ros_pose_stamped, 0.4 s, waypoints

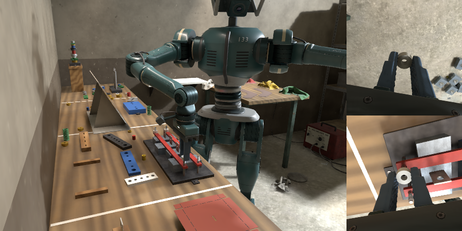R 490 -64 941, 0 0 -100, -75 -66 0, 20. L 441 610 936, 0 0 -100, -81 58 0, 20. Base. Camera 1280 181 1344, -90 -33 -30, -35 94 1
right_pose: {position: {x: 0.4899, y: -0.0641, z: 0.9406}, orientation: {x: -0.912, y: 0.411, z: 0.002, w: 0.001}}
right_gripper: {position: 0.0203}
left_pose: {position: {x: 0.4411, y: 0.6100, z: 0.9358}, orientation: {x: -0.458, y: 0.889, z: 0.000, w: 0.001}}
left_gripper: {position: 0.0202}
base: {forward: 0.0000, left: 0.0000, turn_left: 0.000}

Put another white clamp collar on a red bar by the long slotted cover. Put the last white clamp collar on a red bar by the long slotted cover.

right_pose: {position: {x: 0.4900, y: -0.0640, z: 0.9347}, orientation: {x: -0.912, y: 0.411, z: 0.001, w: 0.001}}
right_gripper: {position: 0.0000}
left_pose: {position: {x: 0.4411, y: 0.6100, z: 0.9359}, orientation: {x: -0.458, y: 0.889, z: 0.000, w: 0.001}}
left_gripper: {position: 0.0000}
